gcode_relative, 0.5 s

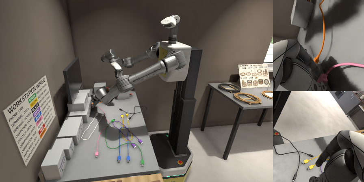R 484 -122 282, 7 5 -100, -57 82 0, 12, tips 15 31 134, 16 71 135, 7 46 80, -11 43 71. L 729 -80 38, 54 -1 -84, 0 100 -1, 5, tips 16 -36 134, 17 -66 136, 7 -49 68, -11 -47 60. Base. Camera 512 1212 776, -13 -90 -42, -99 14 1

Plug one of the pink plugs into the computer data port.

T1 G91 G1 X-0.3 Y-0.1 Z0.1 A0.0 B0.0 C0.0 S12.4
T2 G91 G1 X3.1 Y0.1 Z-0.1 A0.0 B0.0 C0.0 S0.0
T2 M100 (thumb) 2.1 -15.7 -11.1
T2 M100 (index) 3.9 15.3 -12.1
